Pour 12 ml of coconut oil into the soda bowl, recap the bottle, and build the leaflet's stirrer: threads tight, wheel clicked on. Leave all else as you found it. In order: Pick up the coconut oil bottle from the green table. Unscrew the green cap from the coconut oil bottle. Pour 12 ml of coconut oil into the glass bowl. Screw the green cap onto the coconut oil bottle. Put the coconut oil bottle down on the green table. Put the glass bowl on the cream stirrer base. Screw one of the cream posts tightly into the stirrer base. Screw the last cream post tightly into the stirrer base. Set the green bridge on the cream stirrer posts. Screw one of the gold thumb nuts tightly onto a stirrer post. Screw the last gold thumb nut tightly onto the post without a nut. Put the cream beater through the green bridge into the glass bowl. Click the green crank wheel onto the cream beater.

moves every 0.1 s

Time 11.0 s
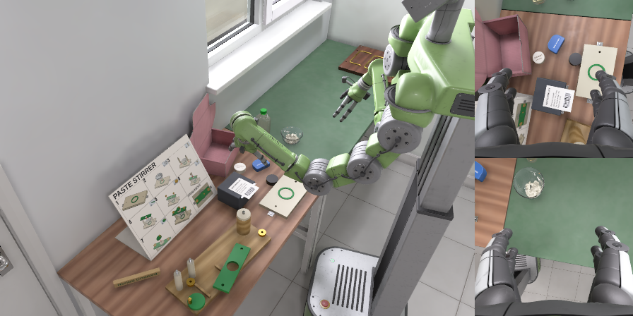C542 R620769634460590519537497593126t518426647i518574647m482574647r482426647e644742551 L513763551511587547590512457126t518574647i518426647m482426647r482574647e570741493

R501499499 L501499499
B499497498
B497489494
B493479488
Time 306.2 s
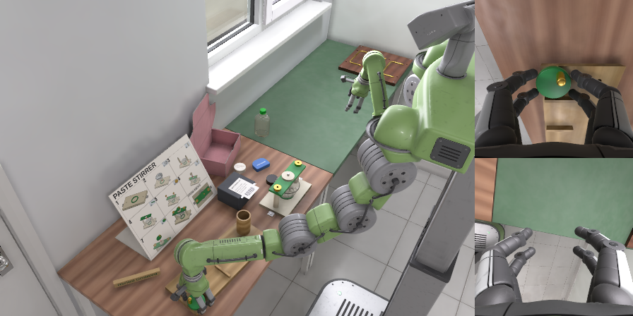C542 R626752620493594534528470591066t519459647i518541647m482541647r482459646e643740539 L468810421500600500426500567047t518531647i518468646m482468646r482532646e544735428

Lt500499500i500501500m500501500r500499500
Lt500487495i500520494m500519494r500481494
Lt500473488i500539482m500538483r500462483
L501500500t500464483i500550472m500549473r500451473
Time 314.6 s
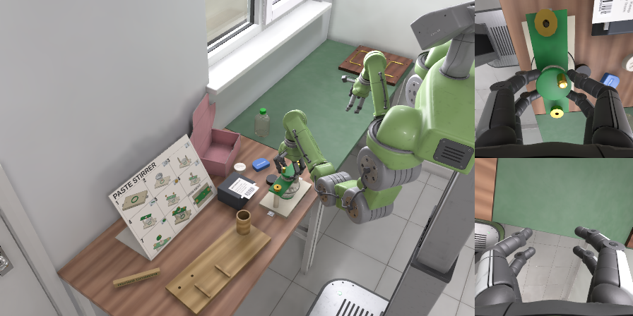C542 R627752620493594534528469591066t519459647i518541647m482541647r482459646e643740539 L552784545499600501425499566038t519527645i518472645m482473644r482527645e578735473

L500509497
L500504497
L500500497
L500496498
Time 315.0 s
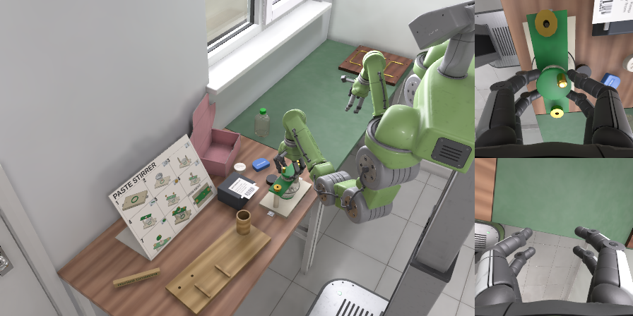C542 R626752621493594533528470591066t519459647i518541647m482541647r482459646e643740539 L552784545500600500425500566038t519527645i518473645m482473645r482528645e578735473

L500494498
L501494498
L501496498
hold
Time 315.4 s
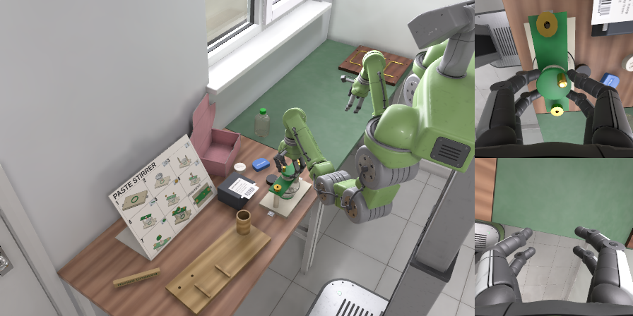C542 R626752620493594533528470591066t519459647i518541647m482541647r482459646e643740539 L552783545500600500425500566038t519527645i518473645m482473645r482528645e578734473

hold
hold
hold
L500499498
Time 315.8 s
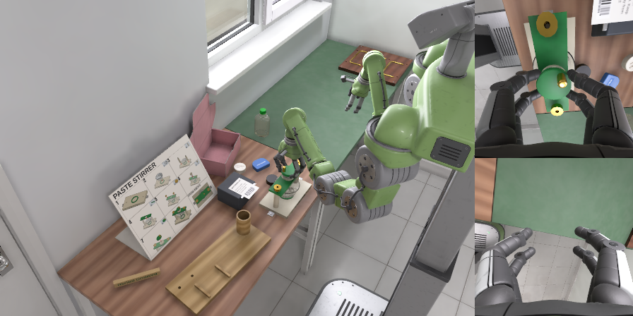C542 R626752620493594533528470591066t519459647i518541647m482541647r482459646e643740539 L552783545500600500425500566038t519527645i518473645m482473645r482528645e578734473

hold
hold
hold
hold
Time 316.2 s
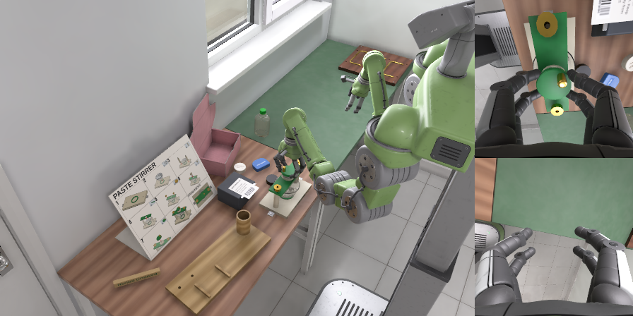C542 R626752620493594533528470591066t519459647i518541647m482541647r482459646e643740539 L552783545500600500425500566038t519527645i518473645m482473645r482528645e578734473

L500501498
L500502498
L500503498
L500503498
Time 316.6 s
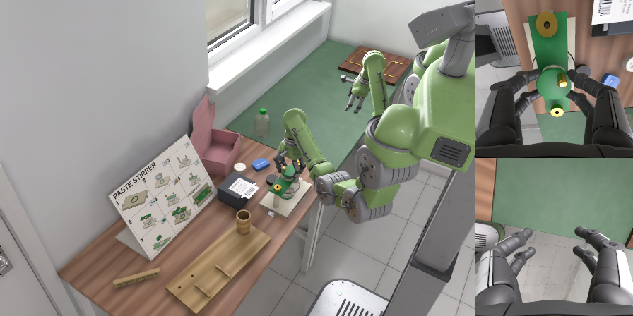C542 R626752620493594533528470591066t519459647i518541647m482541647r482459646e643740539 L552783545500600500425500566038t519527645i518473645m482473645r482528645e578735473

hold
hold
hold
Lt499479492i500531488m500530488r500469488
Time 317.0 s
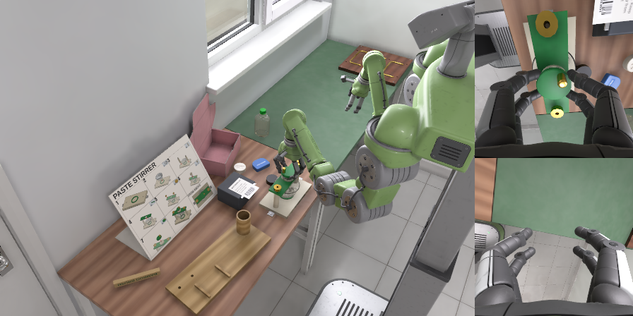C542 R626752620493594533528470591066t519459647i518541647m482541647r482459646e643740539 L552784545500600500425500566038t519527645i518473645m482473645r482528645e578735473

Lt500496499i500506499m500506499r500494499
Lt500501500i500499500m500500501r500501500
Lt500501500i500499500m500499500r500501500
Lt500501500i500499500m500499500r500501500
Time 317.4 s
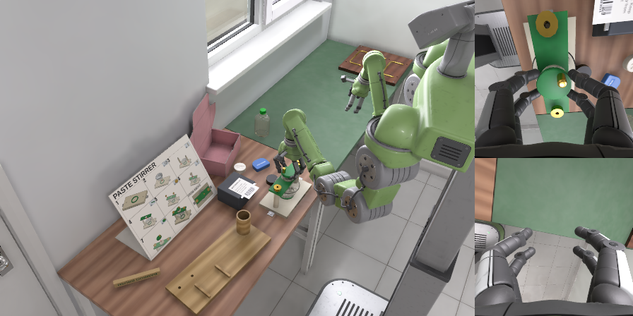C542 R626752620493594533528470591066t519459647i518541647m482541647r482459646e643740539 L552784545500600500425500566043t519529646i518470646m482470646r482531646e578735473

Lt500502500i500499500m500499500r500501500
Lt499508500i500493500m500493500r500507500
Lt499510501i500490501m500490501r500509501
Lt499508501m500490501
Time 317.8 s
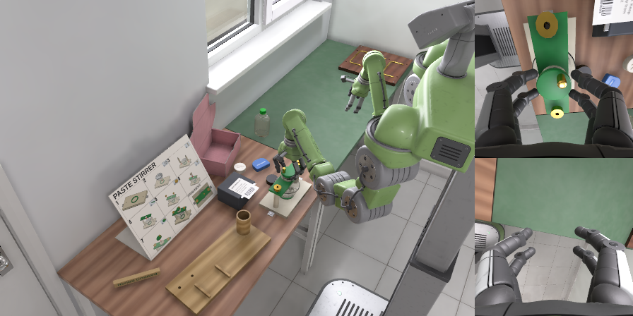C542 R626752620493594533528470591066t519459647i518541647m482541647r482459646e643740539 L552784545500600500425500566055t519536646i518465646m482465646r482536646e578735473

Lt500503501i500496501m500496501r500504501
hold
Lr500499500
Lr500499500
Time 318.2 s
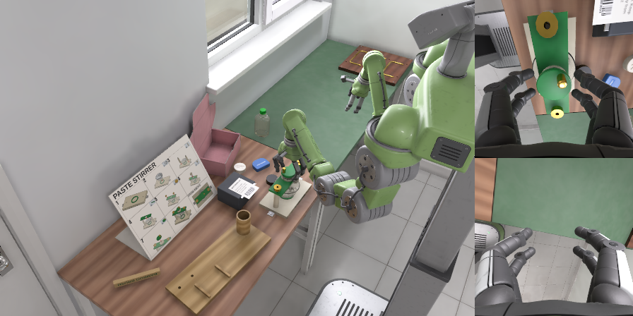C542 R626752620493594533528470591066t519459647i518541647m482541647r482459646e643740539 L552784545500600500425500566062t519539647i518461647m482460647r482540647e578735473

hold
hold
L500497499
L500493499
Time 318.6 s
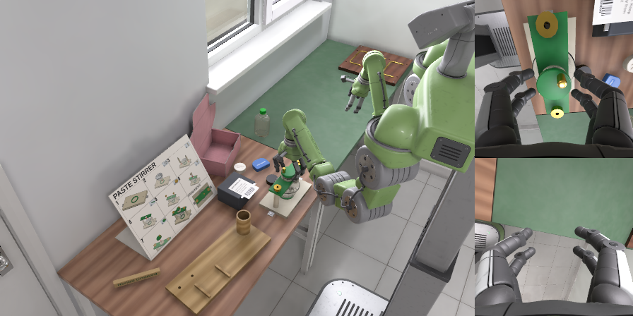C542 R626752620493594533528470591066t519459647i518541647m482541647r482459646e643740539 L552784545500600500425500566062t519539647i518461647m482461647r482539647e578735473

L501487499
L501482499
L501477498
L500474498502500500500
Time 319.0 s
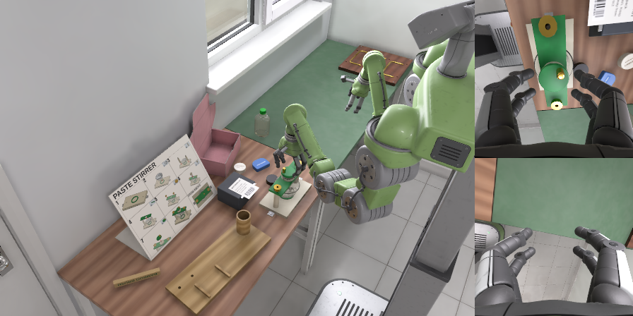C542 R626752620493594533528470591066t519459647i518541647m482541647r482459646e643740539 L552777545500600500425500566062t519539647i518461647m482461647r482539647e578732474

L500473498505500502500
L501474498509500503500
L501478497513500505500
L501481496516500506500
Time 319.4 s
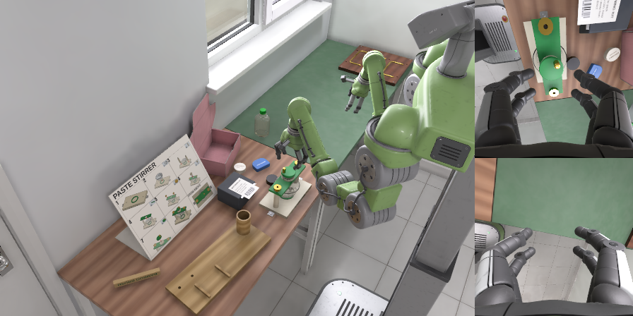C542 R626752620493594533528470591066t519459647i518541647m482541647r482459646e643740539 L552768545497600509425491566062t519539647i518461647m482461647r482539647e579733469

L501485496516500506500
L501489497513500504500
L501494499508500503500
L500497499505500502500
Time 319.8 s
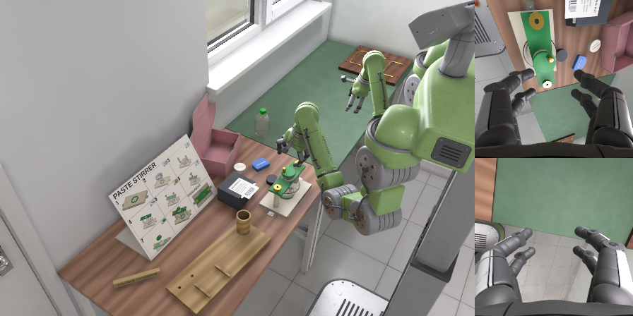C542 R626752620493594533528470591066t519459647i518541647m482541647r482459646e643740539 L552762545489595530427472562062t519539647i518461647m482461647r482539647e582738461

hold
hold
hold
hold
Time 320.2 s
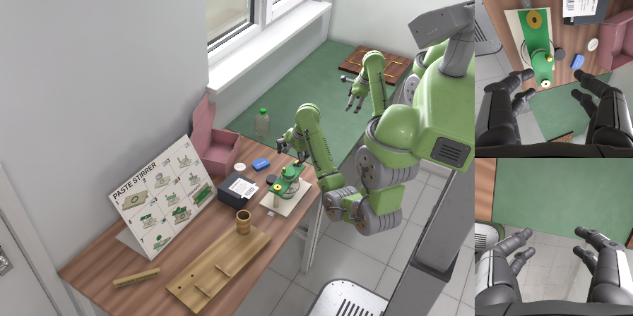C542 R626752620493594533528470591066t519459647i518541647m482541647r482459646e643740539 L552762545488594532427470561062t519539647i518461647m482461647r482539647e582739460

hold
hold
hold
hold
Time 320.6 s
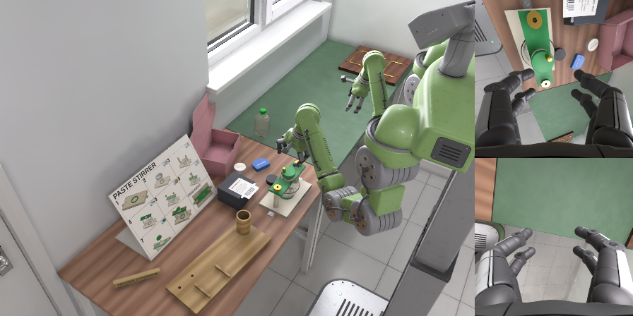C542 R626752620493594533528470591066t519459647i518541647m482541647r482459646e643740539 L552762545488594532427470561062t519539647i518461647m482461647r482539647e582739460

hold
hold
hold
hold
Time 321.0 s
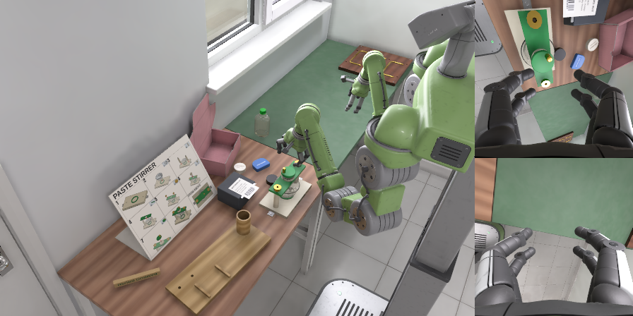C542 R626752620493594533528470591066t519459647i518541647m482541647r482459646e643740539 L552762545488594532427470561062t519539647i518461647m482461647r482539647e582739460

hold
hold
hold
hold
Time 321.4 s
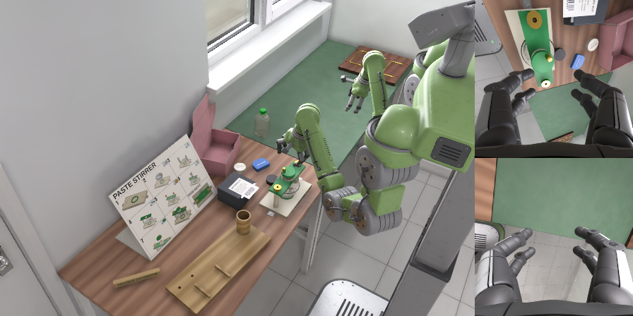C542 R626752620493594533528470591066t519459647i518541647m482541647r482459646e643740539 L552762545488594532427470561062t519539647i518461647m482461647r482539647e582739460

done
